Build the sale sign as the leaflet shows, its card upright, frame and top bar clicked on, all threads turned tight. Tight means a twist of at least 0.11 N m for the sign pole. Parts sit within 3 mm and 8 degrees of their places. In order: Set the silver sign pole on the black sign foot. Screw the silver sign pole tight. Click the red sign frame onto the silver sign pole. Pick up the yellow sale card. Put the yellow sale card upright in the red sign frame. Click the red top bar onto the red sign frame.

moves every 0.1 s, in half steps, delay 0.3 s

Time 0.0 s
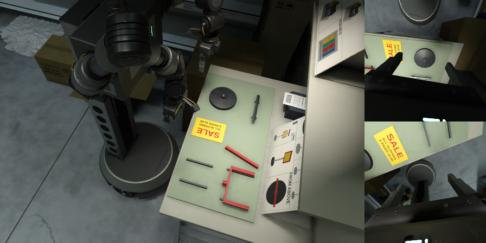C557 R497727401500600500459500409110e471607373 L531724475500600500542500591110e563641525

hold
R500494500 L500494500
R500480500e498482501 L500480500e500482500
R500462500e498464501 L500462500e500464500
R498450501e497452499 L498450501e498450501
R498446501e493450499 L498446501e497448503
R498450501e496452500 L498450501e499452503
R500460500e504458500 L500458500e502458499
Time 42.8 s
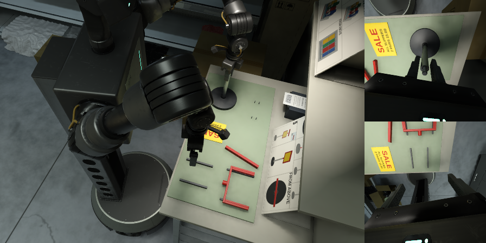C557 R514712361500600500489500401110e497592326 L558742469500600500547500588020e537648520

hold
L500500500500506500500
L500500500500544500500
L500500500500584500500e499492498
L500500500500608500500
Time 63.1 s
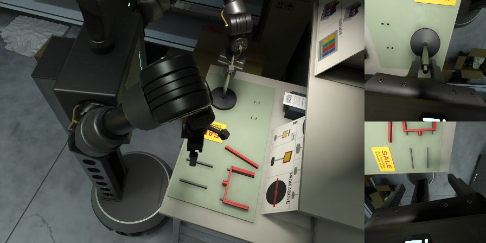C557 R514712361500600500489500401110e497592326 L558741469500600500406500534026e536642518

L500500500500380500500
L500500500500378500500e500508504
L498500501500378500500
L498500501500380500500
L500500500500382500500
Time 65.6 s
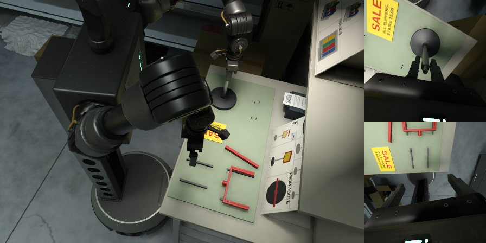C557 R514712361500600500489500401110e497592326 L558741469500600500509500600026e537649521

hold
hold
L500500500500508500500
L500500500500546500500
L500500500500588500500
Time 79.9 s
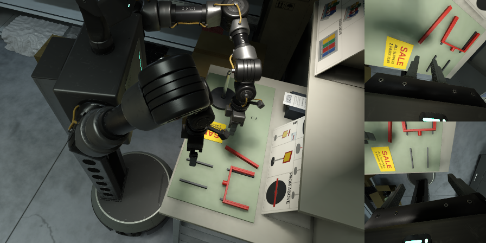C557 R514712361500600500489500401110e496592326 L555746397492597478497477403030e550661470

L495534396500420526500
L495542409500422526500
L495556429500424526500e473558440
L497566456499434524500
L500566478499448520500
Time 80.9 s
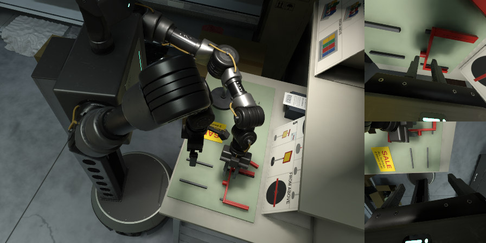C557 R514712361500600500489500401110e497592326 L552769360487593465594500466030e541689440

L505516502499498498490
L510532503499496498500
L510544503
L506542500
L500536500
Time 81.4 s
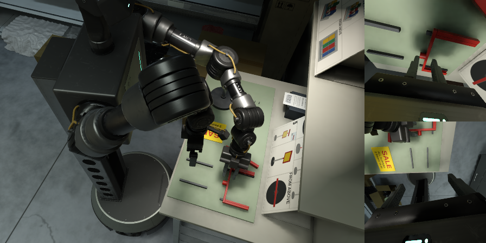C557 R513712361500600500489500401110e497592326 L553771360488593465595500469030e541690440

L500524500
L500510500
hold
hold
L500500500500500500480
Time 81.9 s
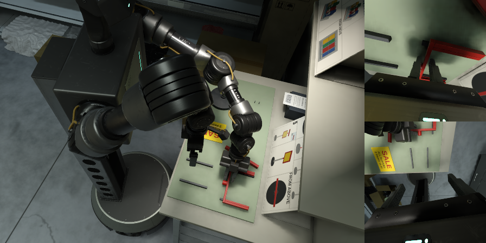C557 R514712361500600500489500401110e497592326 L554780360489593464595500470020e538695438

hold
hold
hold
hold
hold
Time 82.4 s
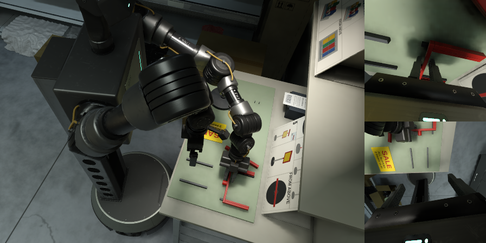C557 R514712361500600500489500401110e497592326 L554781360489593464595500470013e538696438

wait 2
L500466500
L500432500
L500410500
L498416501
L498444501
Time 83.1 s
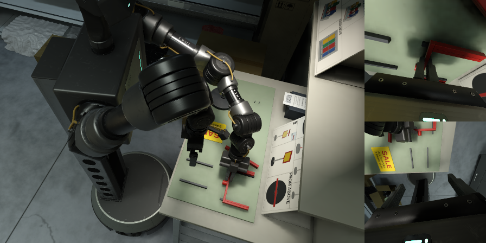C557 R514712361500600500489500401110e497592326 L554779360489593464595500470007e539695438

L501476502500500500500
hold
L500500500
hold
B500500505
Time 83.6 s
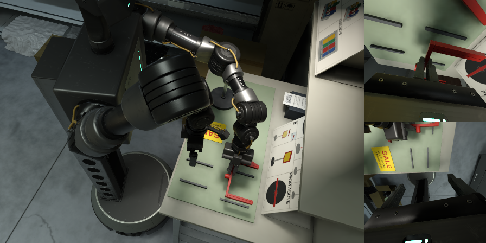C557 R513712361500600500489500401110e497592326 L554763360489593464595500470007e542686441

B500500518
B500500536
R502500506 L502500506 B500500552
B500500561
B500500562
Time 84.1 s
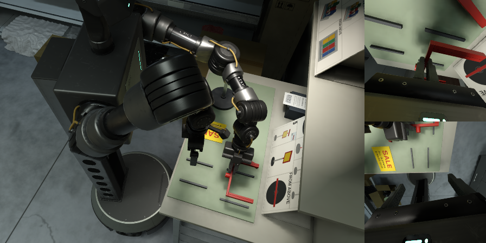C557 R514712362500600500491500400110e498592327 L555763362490593464596500472007e542686444

B500500555
B500500543
B500500525
hold
R500500494 L500500494
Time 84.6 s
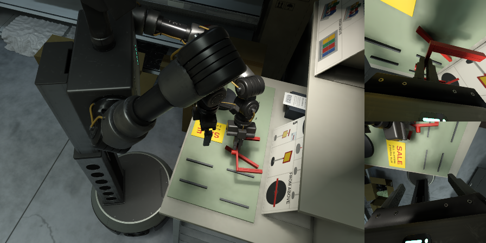C557 R523712382500600500511500401110e514592343 L563763390497593462600500492007e533686466

hold
hold
hold
hold
L497474510491506484500
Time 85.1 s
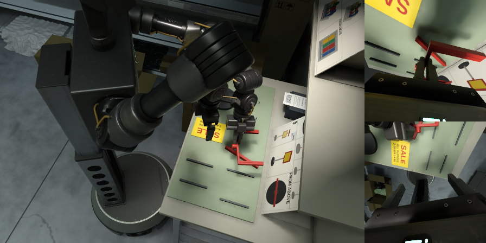C557 R524712385500600500516500401110e517592347 L563763395499593463600500496007e530686470

L495446519482512466500
L492414533472516447500e489524653
L489394543467518434500e474530664
L489384554469518424500e461528658
L488384561473514423500e448526648
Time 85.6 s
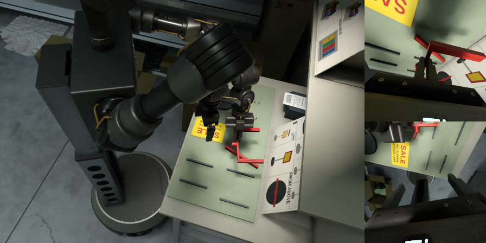C557 R524712384500600500516500401110e517592347 L563758396507590458599489493007e531686479

L491396579477510421500e426540653
L494412597480508424500e398560653
L498436622486504432500
L501456636489500440500
L504476643492496449500
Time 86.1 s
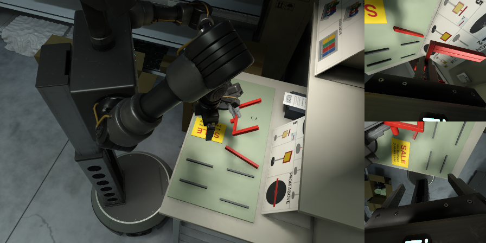C557 R524712385500600500516500401110e517592346 L561732410548560436572431490007e520693518

L507486640494496453500
L508490637495494457500
L508492637496494458500e383502567
L506494631497492460500e403490552
L504498615497494467500e424490537
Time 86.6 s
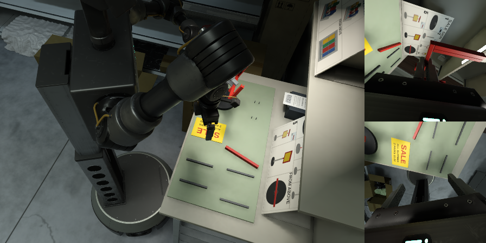C557 R524712385500600500516500401110e517592347 L560721443569525432532405497007e487707549

L502516579499494477500
L502530542499496487500
L503526514
L503512501499500498500
hold
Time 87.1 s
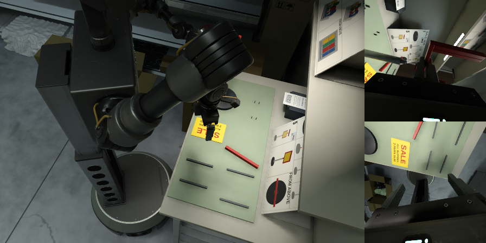C557 R524712385500600500516500401110e517592346 L561720472576502436502400500007e465706561

hold
hold
hold
L501504497
L501508497
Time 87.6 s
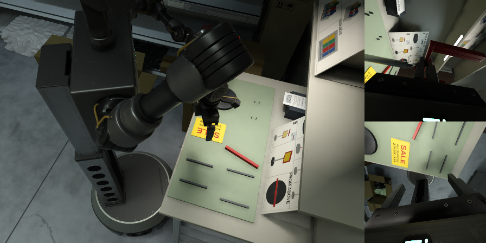C557 R524712385500600500516500401110e517592346 L562724474577500436500400500007e464708560

L499510498
L500512500
L500512500
L500512500
L500512500
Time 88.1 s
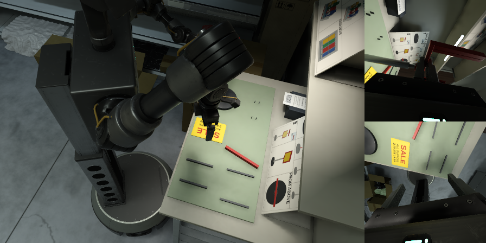C557 R524712385500600500516500401110e517592346 L562725473577500436500400500007e464709560

L500512500
L500510500
L500510500
L500510500
L500516500
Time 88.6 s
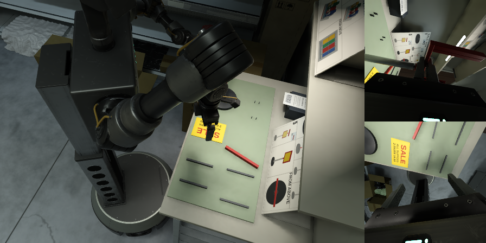C557 R524712385500600500516500401110e517592346 L562728473577500436500400500007e464710559

L500520500501500502500
L500524500
L500500500501500502500
hold
hold
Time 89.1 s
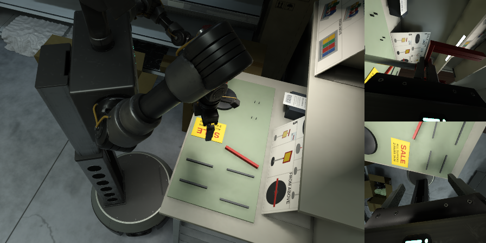C557 R524712385500600500516500401110e517592347 L562729473577498436499400501007e464712558

L501500502
hold
hold
L500498500501500502500
L498494501
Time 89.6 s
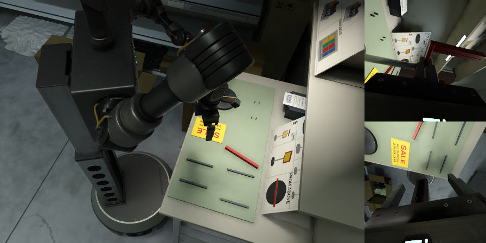C557 R524712385500600500516500401110e517592346 L562729473577499436499400501007e464711559

hold
hold
hold
L497498499
hold
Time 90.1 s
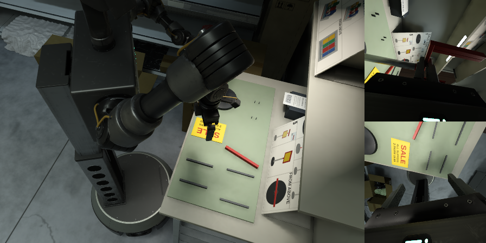C557 R524712385500600500516500401110e517592346 L562729473577500436500400500007e463711559

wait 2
R508522514500506500500e533528508 L498498501500500500513
R517546532500512500500e568560518
R529572551500518500500e596594530 L500500500
R536586563500522500500e602618539
R541596570500524500500e590622552
R540598572500524500500 L497502503500500500506
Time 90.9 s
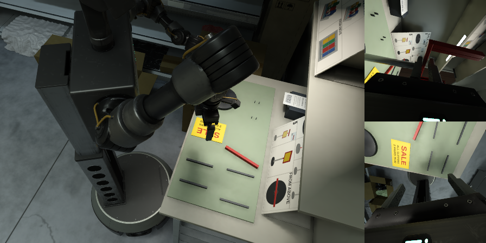C557 R525716388500600500512500401110e523597348 L561728473577500436500400500020e463711559

R539596570499524498500 L475500519506500500500
R537596571501526497500 L454500536513502501500
R537596571501526497500e536612557 L444498542525502503500
R538600567502524499500 L448494532536504505500
R533604556502520499500 L465482504552506505500
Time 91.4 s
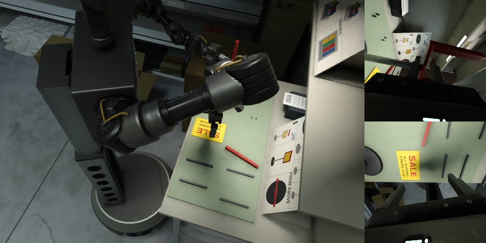C557 R535740404499600499492499400110e543625362 L560729474577501436500400499026e462710560

R527602539501516497500 L480470478563512507500
R515588522499510498500 L488460464571518510500
R508566510501506497500e505566511 L486458465575522510500
R503538503 L484456466575528510500e621410479
L483458468574532513500
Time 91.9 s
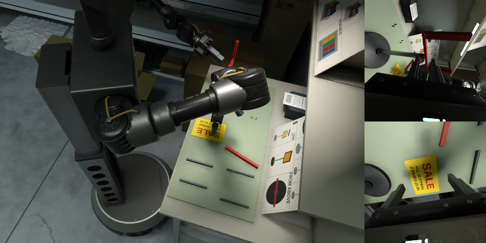C557 R543765420499600500473499404110e548651376 L550726479574526438503407464026e456695567

R503500497500500500500 L485454467571534516500
L483456468568538520500
L481452464565544523500e624342400
R500498500 L477448460564546526500e598316385
L473438449560550530500e571306366
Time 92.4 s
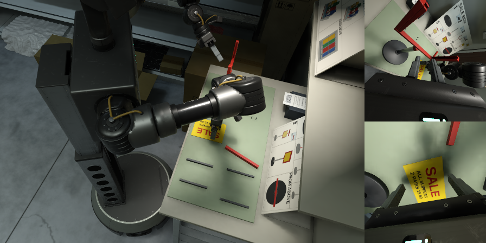C557 R544774421500600500470500404110e549660377 L546715470556568452494445416026e485672561

L467432436554550532500e547314349
L465426426548550532500e522326336
L467426423541548531500e501350333
L474436435531540528500e492392357
L480454452520528522500e489432392
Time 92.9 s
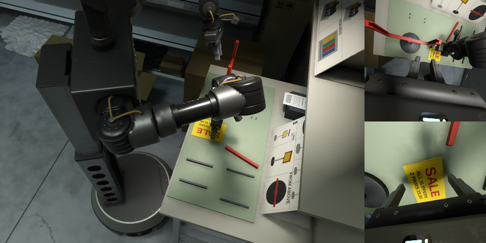C557 R544774421500600500471499404110e549660377 L540701459524595479464489407026e507630532

L488476475512516513500
hold
hold
L501500502
hold
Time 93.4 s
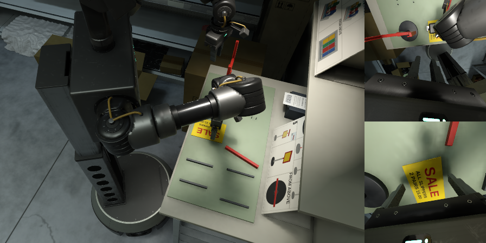C557 R544773420500600500471500404110e549660377 L535688445500600500439500421026e506605501

R499508498
R501520497502500499500
R499530498e504530494
R500534500e504544490
R501532502e503546492
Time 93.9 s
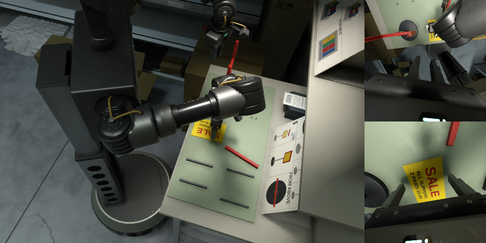C557 R544774421500600500471500404110e549660377 L534688445500600500439500421026e506605500

R500526500
R500512500
hold
hold
R500502500500500500495
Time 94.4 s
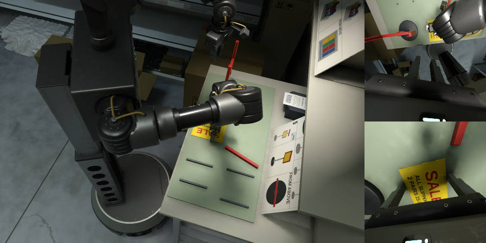C557 R544781421500600500470500404110e550669376 L535687445500600500439500421026e507604500

hold
hold
R500500500500500500495
R500500500500500500495
hold
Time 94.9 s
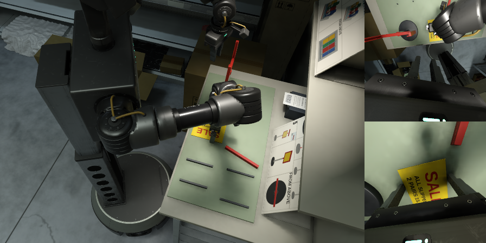C557 R544782420500600500471500404108e550670376 L534688445500600500439500421026e507605500

R500500500500500500495
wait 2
R501470502504508498500
R501438502509518494500
R503416503516536491500
R502418504522550491500
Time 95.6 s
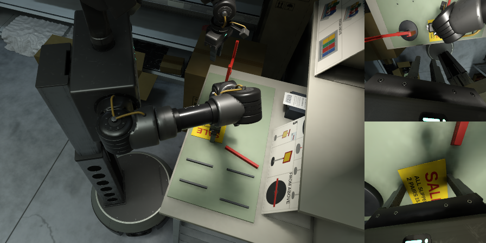C557 R544782420500600500470500405104e550670376 L534688445500600500439500421026e507605500

R502438504526558494500
R502460506528560495500
R504474505531560496500
R505476507533560497500
R502476506535560501500
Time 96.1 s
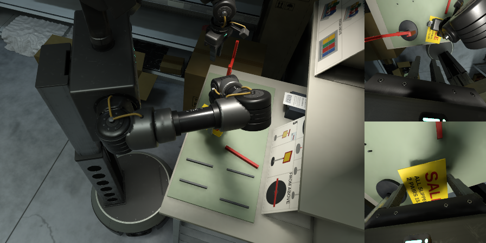C557 R545764421509598515438517423104e552659365 L534688445500600500439500421026e507605500

R502474506536560505500e503514449
R502474504537558507500
R502472504540556508500
R502474504541554509500
R503474503541552511500
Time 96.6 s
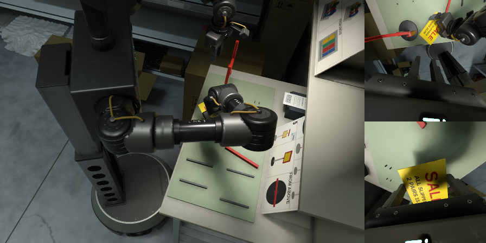C557 R546758423522591535410533472104e553662351 L534688445500600500439500421026e507605500

R504472505545550514500
R502472504545548516500
R502472504546546518500e483552431
R502472504547544520500e480558428
R502470504550542523500e467570425
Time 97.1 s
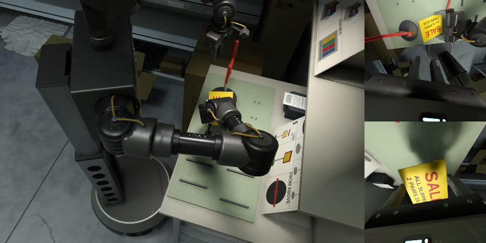C557 R546751424534578553406523526104e552670337 L535688445500600500439500421026e507605500

R502470504551540525500e460584421
R502470504551538525500e451596427
R501470502552536526500e442600433
R501470502554534528500e438598443
R501468502555530529500e436594453
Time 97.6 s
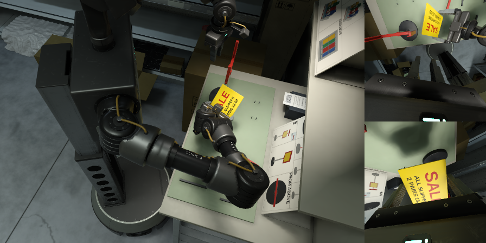C557 R547744425543561567422487561104e546685319 L535688445500600500439500421026e506605500

R503468501555528529500e438586465
R503468501558526531500e442578474 L501500497
R502468504558522531500e448566482 L516504481500498500500
R499470503558518532500 L531508459500496500500
R501468502557516535500 L549514435500494500500
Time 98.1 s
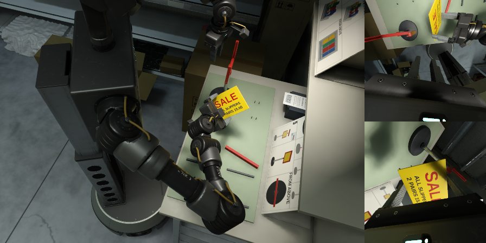C557 R547737425550540577450440563104e533707306 L535688445500600500439500421026e506605500

R502470499557514535500 L561518417500492500500
R500470500557510533500 L564524414500490500500
R498472501554506532500 L560532419499492498500
R498474501545504527500e483520500 L543552441499494498500
R498480501534502521500 L527570465
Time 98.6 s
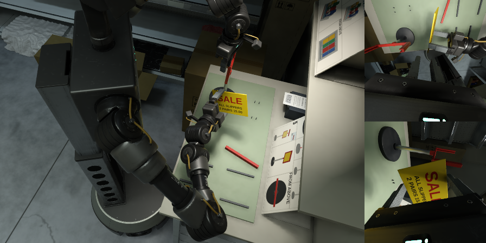C557 R548729425554515583481406529104e521720303 L545690431499600500442500418026e512608487

R499490503520500511500 L512572487
L505558496497498499500
L500534500
hold
hold
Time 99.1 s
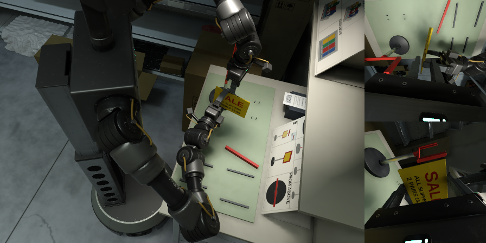C557 R547724425554500584500400500104e517725303 L553705421500600500445500416026e519618472

hold
hold
L501514502502500499493
L501528502
L500538500502502499500
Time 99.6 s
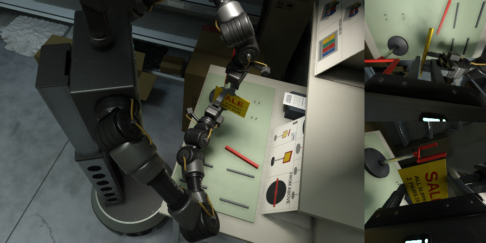C557 R547724425554500584500400500104e517725304 L553708420500600499446499416026e521621473

L500536500
L500528500500500500495
L498518501
L498508501
hold
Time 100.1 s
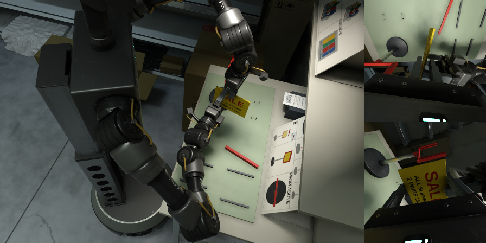C557 R547724425554500584500400500104e517725304 L553715421500600501445501416014e523625472

hold
L500500500500500500495
hold
L500500500500500500497
hold
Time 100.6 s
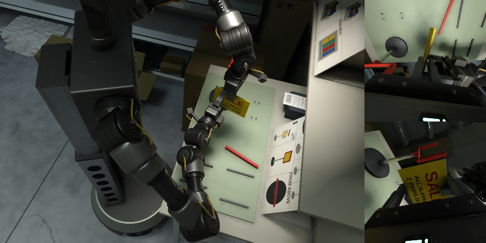C557 R547724425554500584500400500104e517725304 L553716421500600500446501416008e524626472

hold
L500500500500500500497
hold
hold
R498500501500500500510 L500500500502500499504
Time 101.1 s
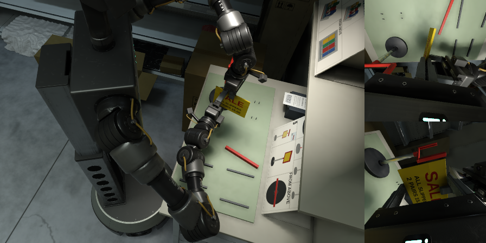C557 R547724425554500584500400500104e517725303 L553716421500600500446500416003e524626472

hold
hold
hold
R492500486500500500495
R475500460
R459500430 L500482506498506501500
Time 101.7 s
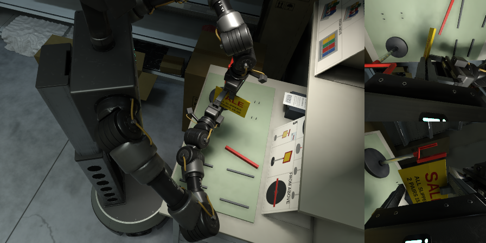C557 R547724425554500584500400500110e517726304 L553716420500600501446501416003e524626471

R448500404500500500505 L499454513500518500500
R451498401 L499418524500530500500e466436518
R462498416 L500390532500542500500
R476498447500500500500 L504374542500548500500
R490500476 L504372548500552500500
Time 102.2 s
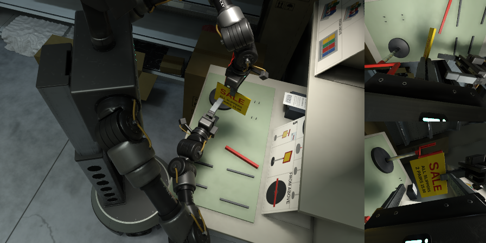C557 R540725410554500584500400500110e508723292 L553711422500600501439501420003e522624473

L507388566501560502500
L511412591501572502500
L513446611501580502500
L512476627500584500500
L512496627500580500500
